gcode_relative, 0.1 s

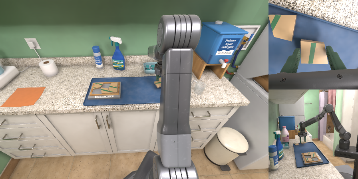R 564 265 932, 0 0 -100, -54 -84 0, 54. Camera -98 47 1467, 62 41 -67, 55 -84 0

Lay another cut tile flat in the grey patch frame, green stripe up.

G91 G1 X-10.7 Y16.3 Z3.4 A-0.1 B0.1 C7.4 S44.6
